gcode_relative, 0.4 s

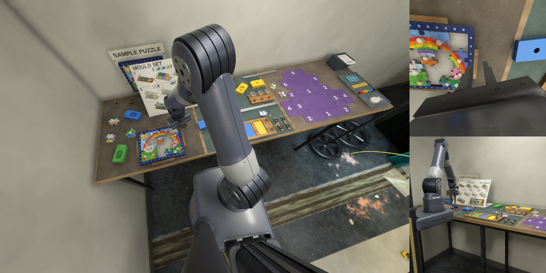R 433 212 72, 0 0 -100, 47 -88 0, 26. Base. Camera 25 145 732, 46 -7 -88, -15 -99 0

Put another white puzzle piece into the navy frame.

G91 G1 X13.8 Y-92.4 Z-0.5 A-0.1 B0.2 C-7.6 S26.3
